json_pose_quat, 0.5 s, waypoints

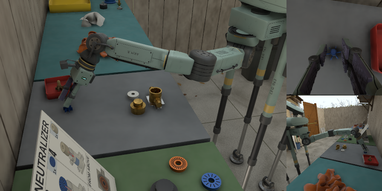R 984 -79 898, 54 -6 -84, -10 -99 0, 30. Base. Camera 1134 805 1484, -39 -74 -55, -89 46 2
{"arm": {"position": [0.984, -0.079, 0.898], "rotation": [0.014, 0.957, -0.050, 0.285], "gripper": 0.030}, "base": [0.000, 0.000, 0.000]}

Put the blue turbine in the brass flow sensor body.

{"arm": {"position": [0.984, -0.078, 0.898], "gripper": 0.009}}
